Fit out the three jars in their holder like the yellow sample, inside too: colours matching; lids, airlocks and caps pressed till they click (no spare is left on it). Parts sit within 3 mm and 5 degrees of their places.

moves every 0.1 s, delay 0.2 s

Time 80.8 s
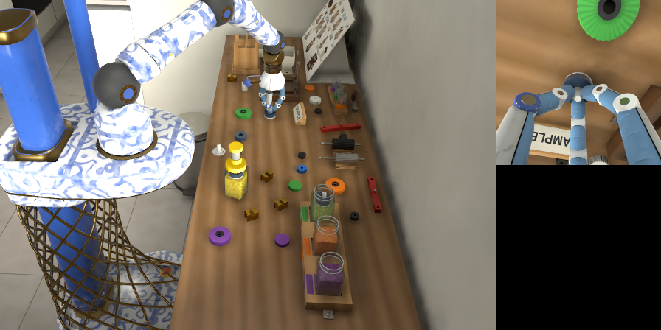C539 R524725608500600500524500597008t500487647i510506647m491505646e480615559

R500488500i489492493
R500477497
R502468486
R505464473e496466481
R507469460i489491493m510493494e497465475
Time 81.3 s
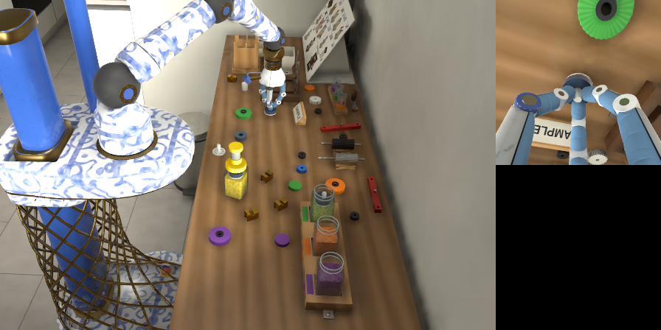C539 R524720607500600500524500597007t500488647i510507647m492505646e479611558

R508478452t500511495i487490492m511493493e500469471
R509485448t500512494i486490491m513492492e502474470
R510488447i485490490e502477470
R509490447t500511495i487491492m511493493e502481470
R509491447t500510495i489491493m510494494e501483471
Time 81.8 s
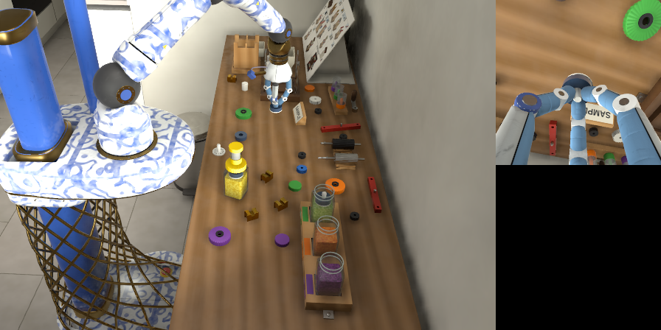C539 R528706583500600500524500597007t500488647i510506647m492505646e478591540

R510491446t500511495i487491492m511493493e501485471
R510491446t500510495i489491493m510494494e500487471
R509492446t500509496i490492494m509495495e500489472
R509492447e499490473
R510492447t500510495i489491493m509494494e499492473
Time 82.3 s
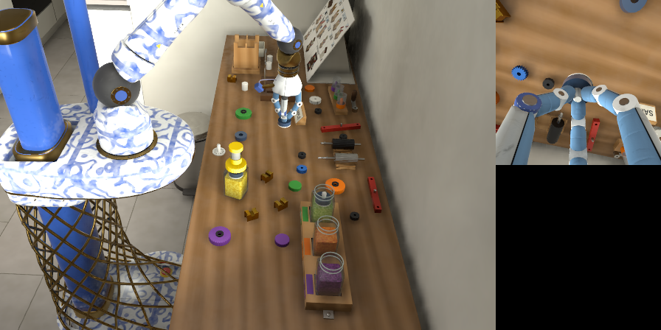C539 R533701554500600500524500597007t500487647i510506647m492505646e478583524

R510492447i489492494m509494495e499493473
R509491447e499494474
R509491447t500509496e499495475
R510492446500500500500e499497475
R510492446
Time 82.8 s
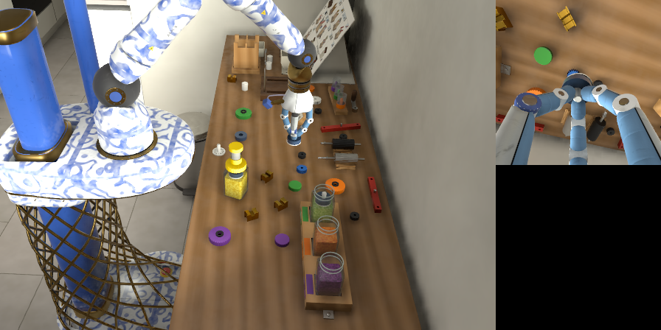C539 R537697528500600500524500597007t500487647i510506647m492505646e478580512

R509492447
R509491447
R509492447
R509493447
R509494447
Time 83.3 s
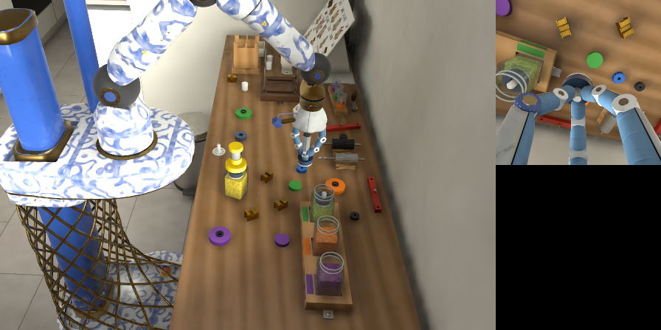C539 R541692498500600501524499597007t500487647i510506647m492505646e477579498

R510495446
R510497446t500510495i490491493
R509498446
R509497447
R509498450
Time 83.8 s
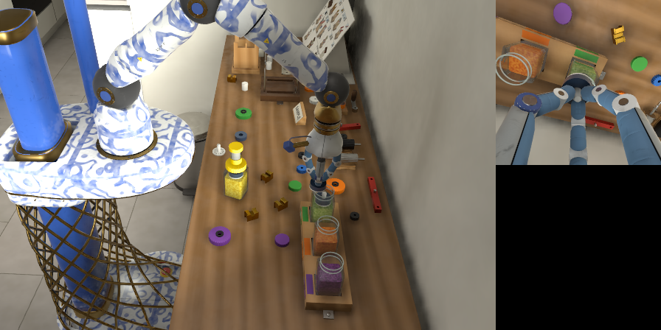C539 R546690469500600501524499597007t500487647i510506647m492505646e479584485

R506504463
R503509478
R502507492
R501502498
hold
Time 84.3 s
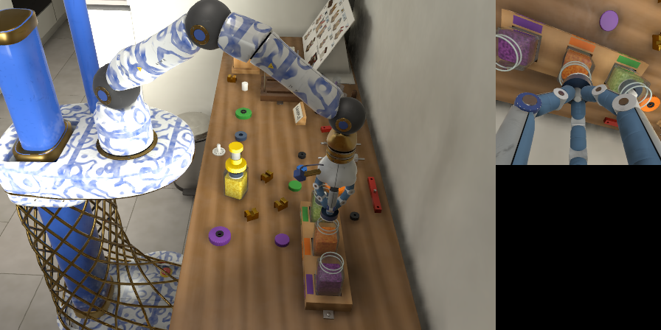C539 R549691447500600501524499597007t500487647i510506647m492505646e482592474

hold
R499506501t500509496i491492494m508495496
R499512502t500508496i492493495m506496496
R500515501t500507497i493493496m505497497
R500515500i494494496m504497497
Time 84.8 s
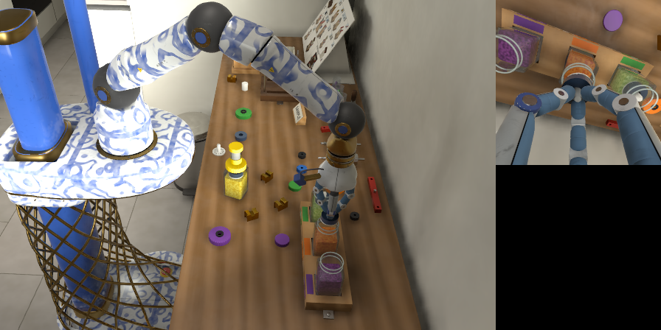C539 R549694446500600500524500597007t500487647i510506647m492505646e483593474

R500515500t500506497m504498498
R500514500m503498498
R500509500
hold
hold
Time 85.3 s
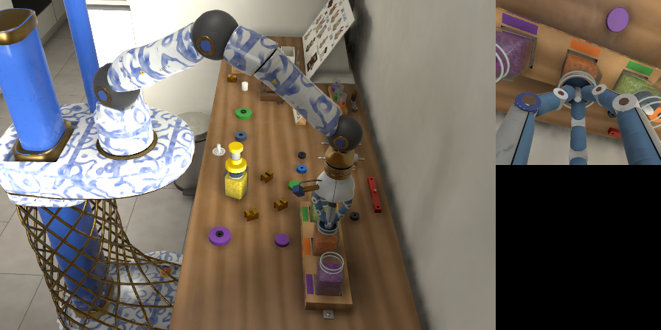C539 R549701446500600500524500597008t500487647i510506647m491505646e485596473

hold
Rt500503499i497497498m502499499
Rt500500501i499500500m501500500
Rt500499500i501500500m499500500
Rt500499499i501501500m498501500
Rt500498499i502501500m498501500
Rt500497500i502501500m497502500
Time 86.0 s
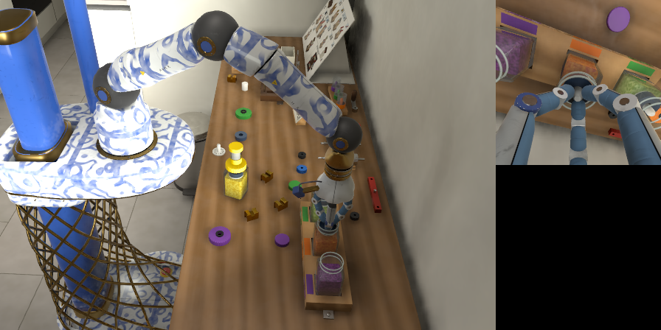C539 R549702446500600500524500597010t500485648i511507647m490506647e485596473

Rt500498500i503501500m496502500
hold
Rm497502500
Ri502501500m497502501
Rm497502501
Ri502501500m497502501
Rm496502501
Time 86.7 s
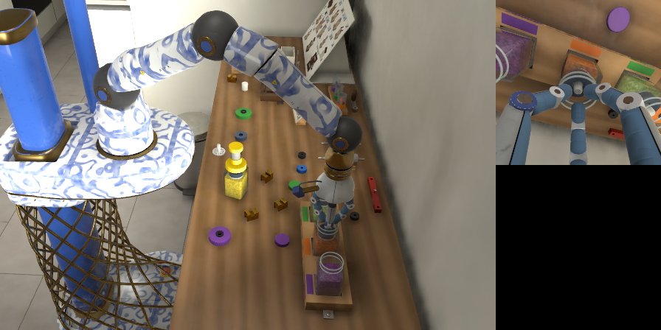C539 R549701446500600500524500597017t500483647i514508646m487508645e485596473

Ri502501500
Rm496502502
R500494502t500494500i507504500m491506502
R499483503t500489500i513508500m484509502
R494481514t500485500i516510500m481511500
R485488532t500483499i515509500m486508499
R480496546t500483499i513508500m488507499
R478501551t500489500m493504500
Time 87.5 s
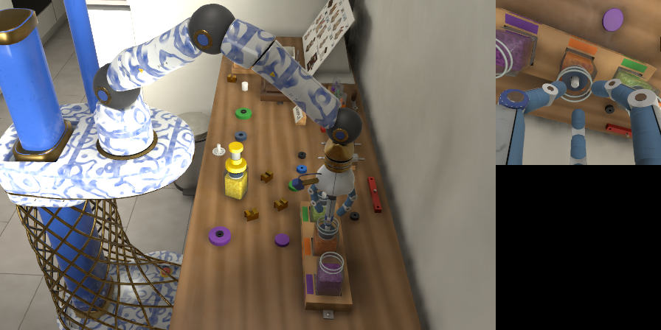C539 R548696449500600500524500597043t500472647i525515646m473516647e483592475

R478504552i505502500
R478505552
R477506552
R477508551
R478509550e495492527
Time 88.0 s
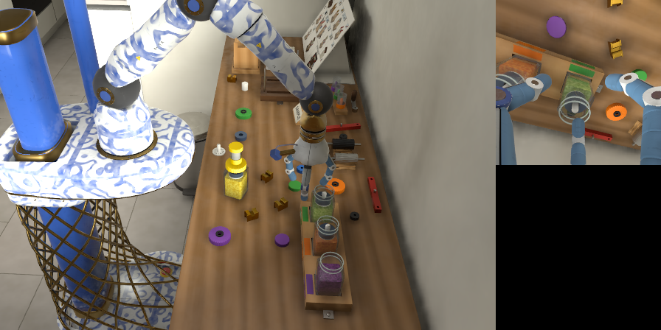C539 R537697476501600500524500597072t500456647i538522646m462522647e477580487

R479509551
R478510552
R478510550
R478509550
R478509551
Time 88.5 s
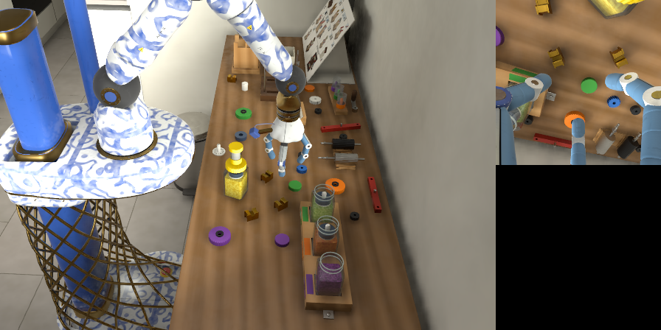C539 R525702507500600500524500597072t500456647i538522646m462522647e473576505

R478509551
R478510551
R478510551
R478510551
R478510551
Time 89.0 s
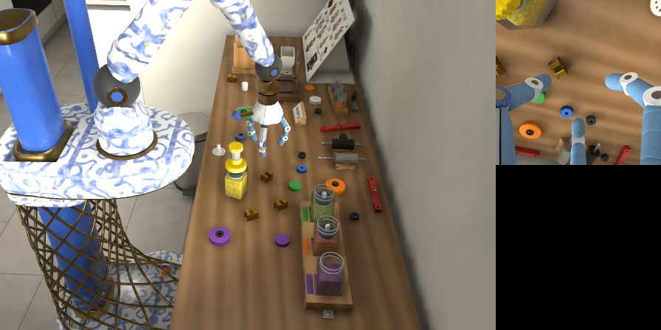C539 R514707532500600500524500597072t500456647i538522646m462522647e472576517

R478511551
R478513550
R479515549
R483517541
R488518527
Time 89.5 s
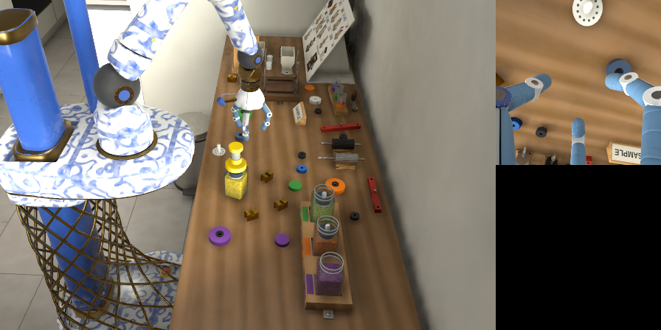C539 R502714563500600500524500597072t500456647i538522646m462522647e469582539

R494514513
R498507504
hold
hold
hold
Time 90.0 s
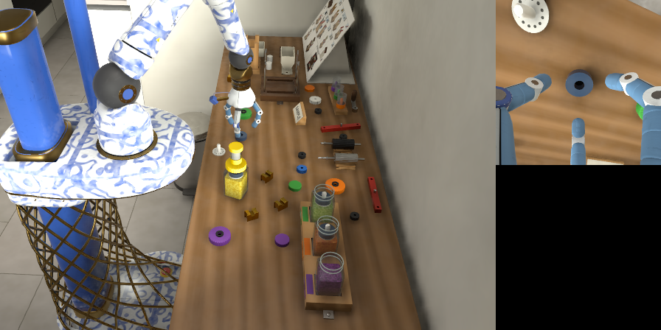C539 R498721573500600500524500597072t500456647i538522646m462522647e469587546

R500508500t500505500i496498500m504498500
R500517501
R501520501t500505500i496498500m504497500
R501518500t500505500i496498500m504497500
R500511500t500505500i496498500m505497500
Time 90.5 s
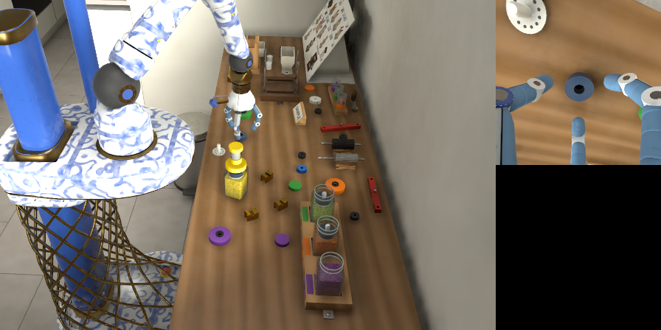C539 R497724573500600500524500597067t500459647i536521646m464521647e471589547

Rt500505500i496498500m505498500
Rt500505500i496498500m505498500
Rt500505500i496498500m505498500
Rt500505500i496498500m505497500
Rt500505500i496498500m504497500
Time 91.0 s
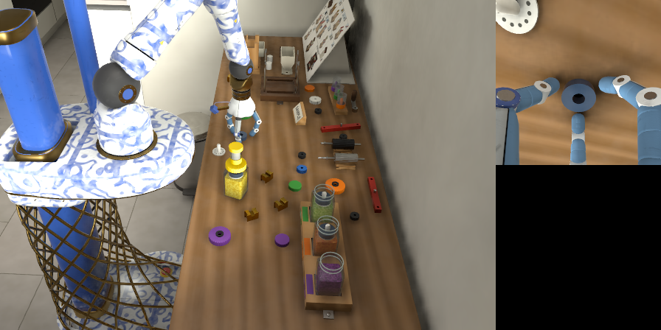C539 R498729573500600500524500597052t500468647i530517646m470517647e473593549

Rt500505500i496498500m504497500
Rt500505500i496498500m504497500
Rt500505500i496498500m505498500
Rt500506500i496498500m505498500
Rt500501500i500499500m501500500
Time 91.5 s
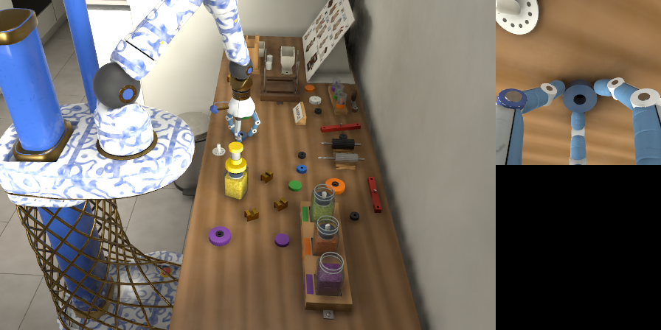C539 R498729573500600500524500597039t500474647i525515646m476514647e473593549

Rt500505498i494496498m506496497
Rt500509496i488493495m512493494
Rt500513495i484491493m515491493
R500499500
R500491500t500510496i488493495m512494495
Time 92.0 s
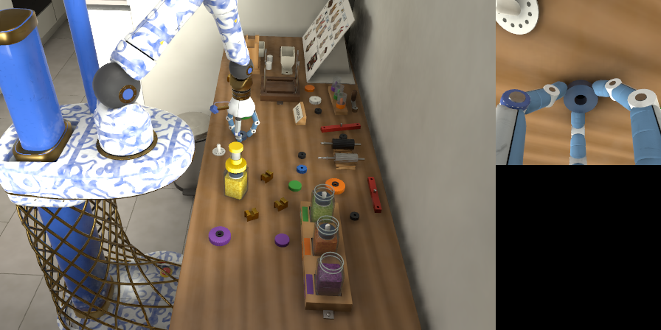C539 R498729573500600500524500597034t500477647i523514646m479512646e473593549

R499482498t500507497i490494496m510495496
R493472492500502500500
R487467484500504500500
R479473475500506500500t500508497i489493496m511495496
R472484468500507501500t500510496i488492495m512494495
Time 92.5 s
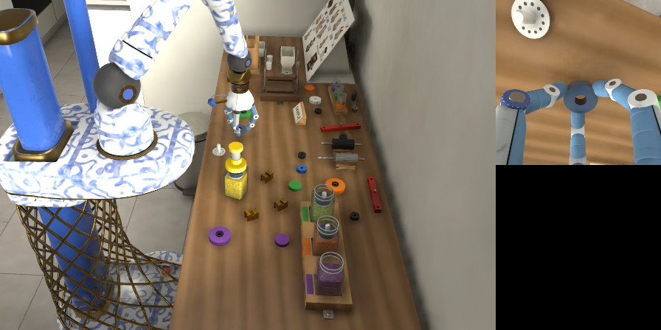C539 R495718570500600500527499596034t500477647i523514646m479512646e467583543

R470494465499508501500t500511495i486492493m514494494
R472501466499508500500i485491493m515493494
R480508476500506500500
R489512487
R496509495499501501500
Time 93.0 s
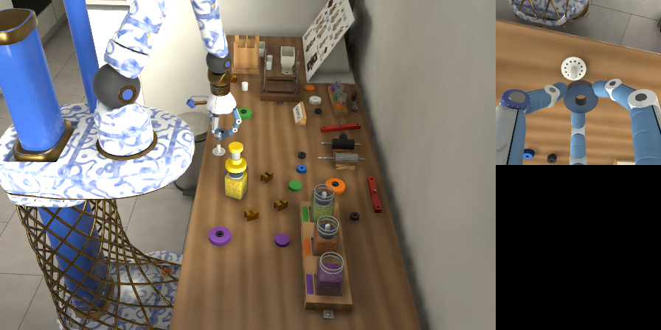C539 R481715555501600501538499592033t500477646i523514646m479512646e461575537

hold
hold
hold
R501506501
R501513501
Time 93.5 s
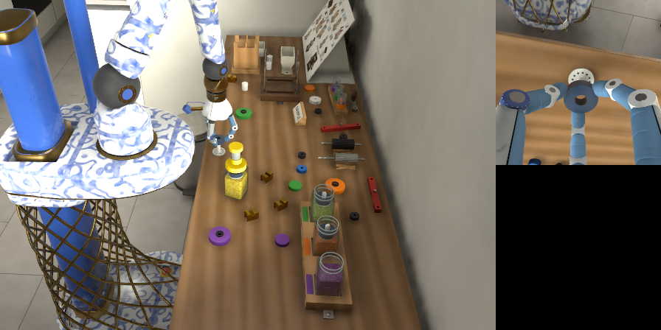C539 R479718552500600500540500592033t500477646i523514646m479512646e462577538

R500516501
R500516500
R500516500
R500515500
R500509500
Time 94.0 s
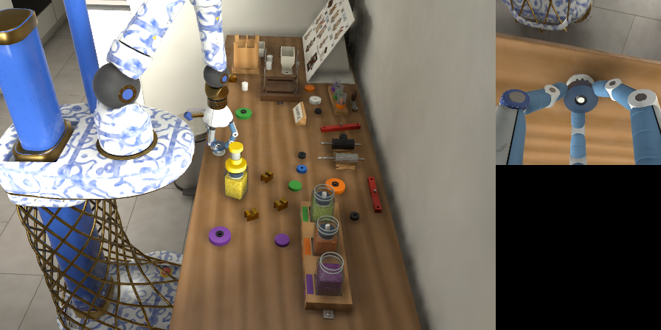C539 R479726553500600500540500592033t500477646i523514646m479512646e468584543

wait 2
R500502500t500508497i489494496m511495496
Rt500503499i496498499m504498499
Rt500499500i501500500m499500500
R500500499t500499500i501501500m499501500
R500496499t500498500i501501500m499501500
R500492500t500498500i501501500m498501500
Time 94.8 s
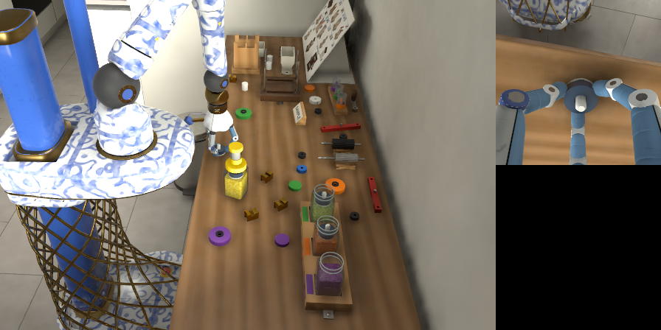C539 R479729553500600500540500592035t500476646i524514646m478512646e469585545

R500491502t500493500i505502500m495503500
R501492503t500492500i506503500m494504500
R502495502i504502500
Ri501501500
R500499500
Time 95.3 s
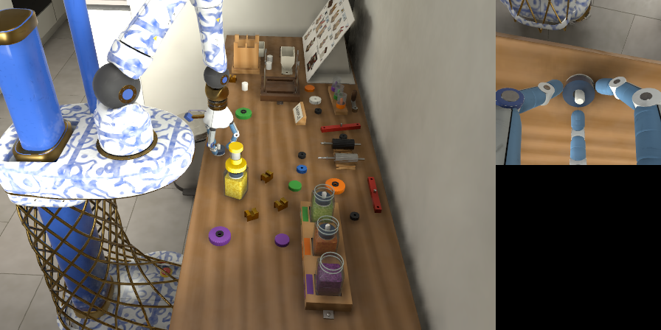C539 R480725554500600500540500592049t500468646i530517646m472516646e467583543

hold
Rt500502500i498499500m502499500
R499500500t500504500i496498500m504498500
Rt500504500i496498500m504498500
R499499500t500504500i496498500m504498500
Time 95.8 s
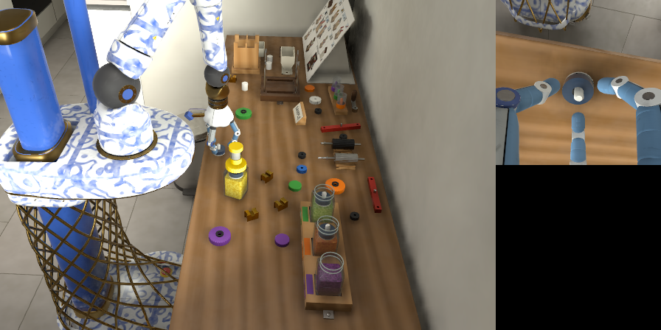C539 R480725554500600500540500592048t500468646i528517646m472516646e467582543

Rt500504500i496498500m504498500
Rt500504500i496498500m504498500
Rt500504500i496498500m504498500
Rt500504500i496498500m504498500
Rt500504500i496497500m504498500
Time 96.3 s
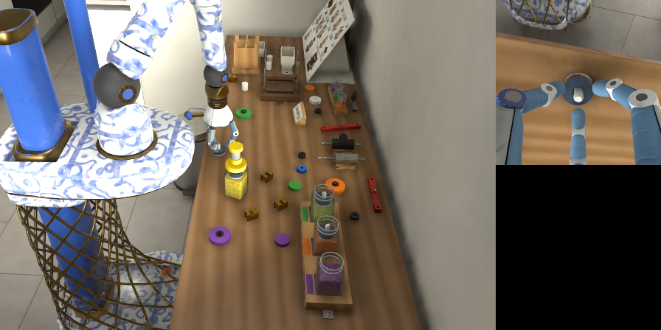C539 R480725554500600500540500592035t500475646i523513646m478513646e466582543

Rt500504500i496497500m504497500
Rt500504500i496497500m504497500
Rt500504500i496498500m504497500
Rt500504500i496498500m504498500
Rt500504500i496498500m504498500
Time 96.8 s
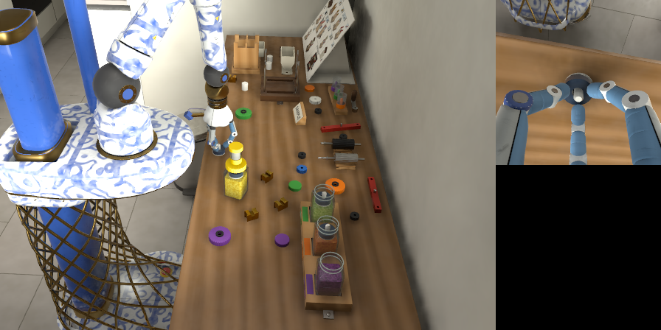C539 R480725554500600500540500592022t500481646i517510646m484509647e466582543

Rt500504500i496498500m504498500
Rt500504500i496498500m504498500
Rt500504500i496497500m505497500
Rt500504500i496497500m505497500
Rt500501500i499499500m501499500
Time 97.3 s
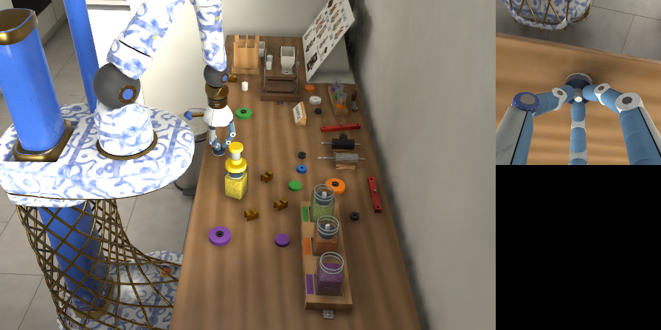C539 R480725554500600500540500592010t500487647i512507647m489506647e466582543

Rt500504498i494496496m506497496
Rt500509495i488493492m512493492
Rt500512493i484491490m515491490
Ri485491491m514492491
R500498500i486491491
R500489500
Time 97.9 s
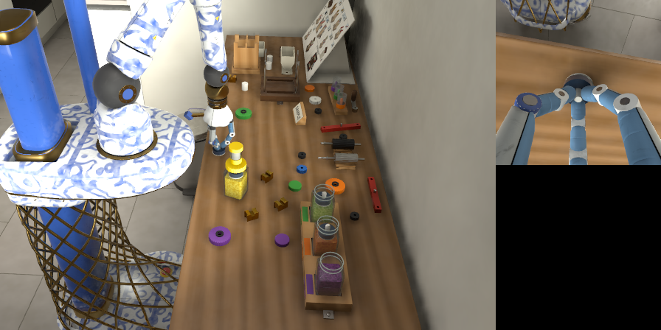C539 R480725554500600500540500592007t500488646i510507646m491505646e466582543

R502477499
R511467493
R522462487500500500500e485477470
R532466481
R537471477
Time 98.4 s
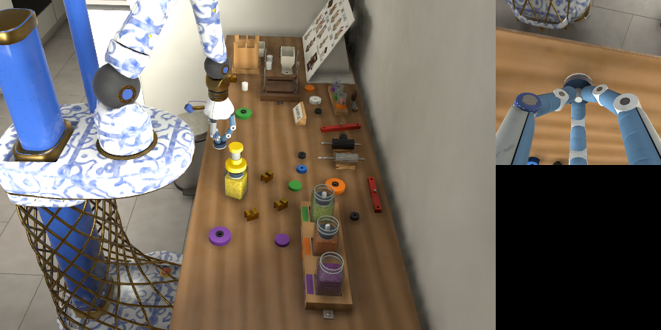C539 R481716553500600500540500592007t500488646i510506646m491505646e462576536

R538474471
R535474466
R529474462
R522474458
R516473456
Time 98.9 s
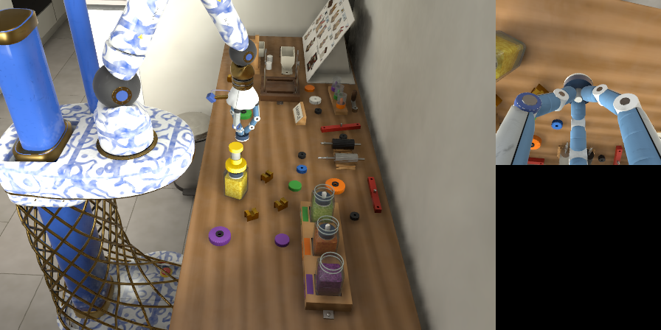C539 R502698536500600500540500592007t500489646i510506646m491505646e458568517

R512473454
R509475453
R507478452
R505485449
R506494447
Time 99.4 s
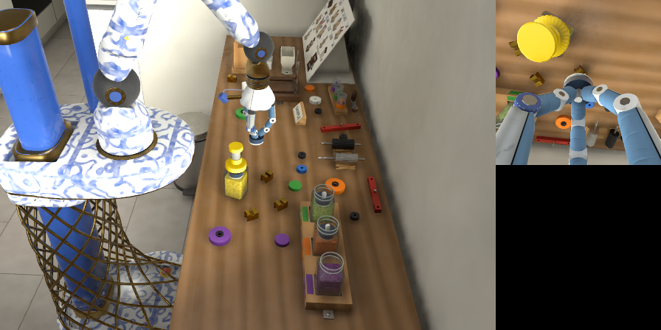C539 R508685514500600501540499592007t500489646i510506646m491505646e452564508

R512501448
R518503449
R522503450
R524504451
R525504452
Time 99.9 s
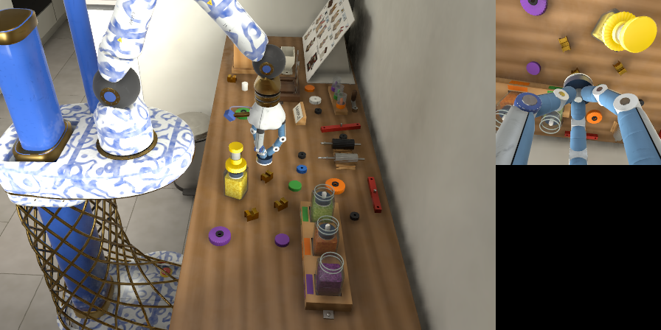C539 R514682483500600501540500592007t500489646i510506646m491505646e457566497

R526504452
R525504452
R525504452
R525504452
R526504452i486490491
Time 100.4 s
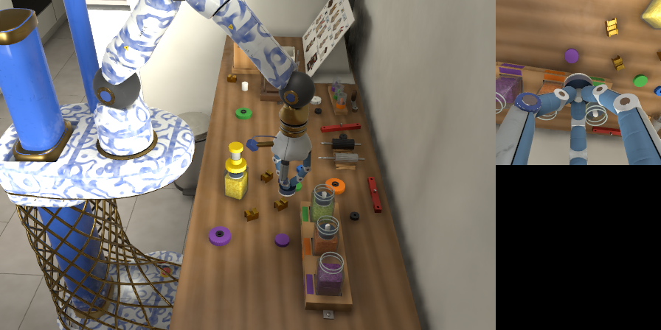C539 R526684459499600501540500592007t500489646i510506646m491505646e467573488

R526504452e522528478
R525504452
R525504453
R524504455
R518508468
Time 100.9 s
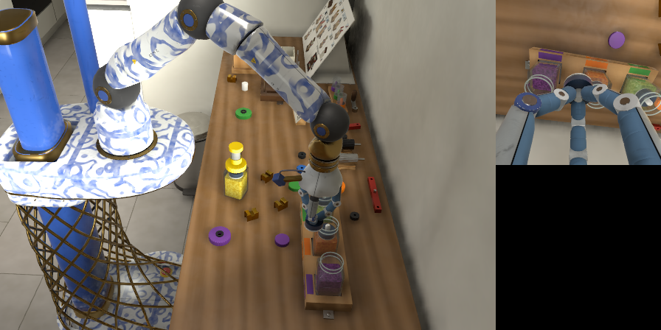C539 R539686432499600501540500592007t500488646i510506646m491505646e479588474

R511512482
R506508493
R502503498
hold
hold
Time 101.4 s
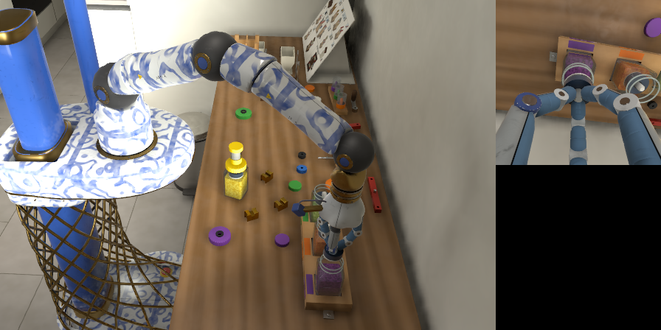C539 R547691417499600501540500592007t500488646i510506646m491505646e485604464

hold
hold
R500504500t500509496i489491493m512494493
R499508501t500507496i490492493m510495494
R499511501t500507497i491493495m509496495
R500512500t500506497i492494495m508496496
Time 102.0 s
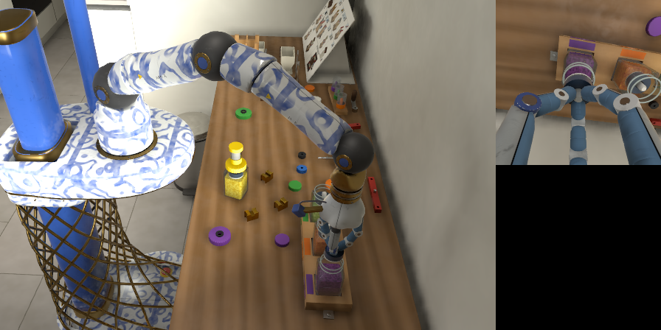C539 R547692417500600500540500592007t500488646i511506646m491505646e486604464

R500513500m507497496
R500513500t500506497i493494495
R500512500i493494496m506497497
R500511500i493495496
R500507500
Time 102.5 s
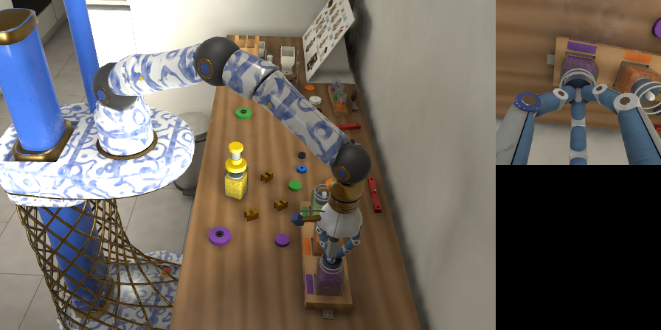C539 R547698417500600500540500592007t500488646i511506646m491505646e486606464

Rt500505498
hold
Rm505497497
Rt500504498i495496497m504498498
Rt500501499i498499499m501499499
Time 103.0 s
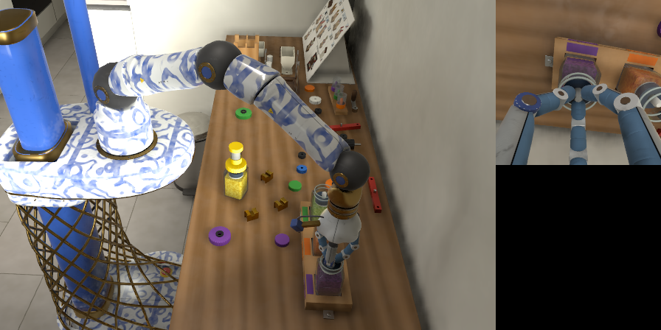C539 R547701417500600500540500592008t500487646i511506646m491505646e487608463

Rt500499500i501500500m500501500
Rt500499500i501501500m499501500
Rt500498500i502501500m499501500
Rt500498500i502501500m498501500
Rt500498500m496502500
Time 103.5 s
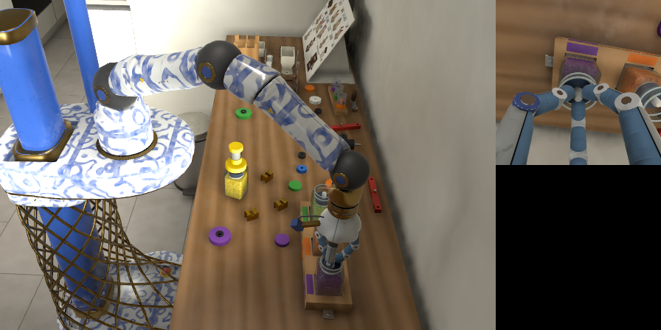C539 R547701417500600500540500592011t500486647i513507647m490506647e487608463

Ri501501500
Rt500499500
hold
hold
R500499500t500505500i496498500m504498500
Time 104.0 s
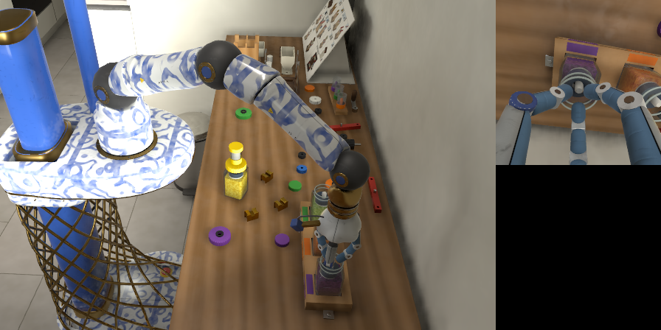C539 R547701417500600500540500592017t500483647i514508647m486508646e487607463

R499498500
R499498500t500505500i495498500m504498500
R500498500t500505500i495497500m504497500
R500498500t500505500i495497500m504497500
Rt500505500i495497500m504497500
R499501501t500505500i496497500m505497500
